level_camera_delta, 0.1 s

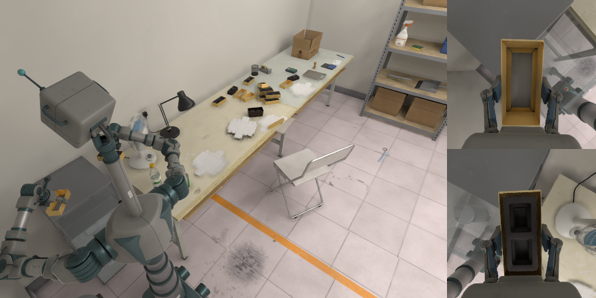R -717 1079 1177, -40 91 6, 17 0 99, 65. L -910 1122 869, -3 91 41, 100 1 7, 65. Base. Camera 2148, -2 66 75, 100 3 0

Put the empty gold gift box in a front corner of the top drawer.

R500500500500500500499 L539520511500518499499 B500500500
